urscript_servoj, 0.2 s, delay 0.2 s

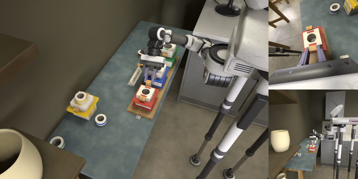R joints 80 69 -70 137 -62 88 -28, 527 45 117, -10 65 -76, 99 1 -12, 25. Torso joints 670. Base. Camera 312 718 830, 27 -61 -74, -92 -40 0
servoj([1.3962, 1.2061, -1.2161, 2.3907, -1.0904, 1.5363, -0.4916])
rq_move(197)
set_torso([0.670])
set_base([0.000, 0.000, 0.0000])

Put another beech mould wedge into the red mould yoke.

servoj([1.4477, 1.1661, -1.2284, 2.4645, -1.1823, 1.5036, -0.5366])
rq_move(255)
set_base([0.000, 0.000, 0.0001])
